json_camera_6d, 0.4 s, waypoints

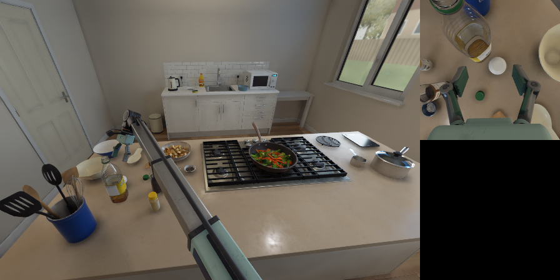R -488 95 882, -29 96 -3, -87 -25 42, 76. Camera 730, 0 -86 -51
{"arm": {"position": [-0.488, 0.095, 0.882], "rotation": [-0.399, -0.148, -0.905, -0.871, -0.247, 0.425], "gripper": 0.076}}

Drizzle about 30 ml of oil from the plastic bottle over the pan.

{"done": true}
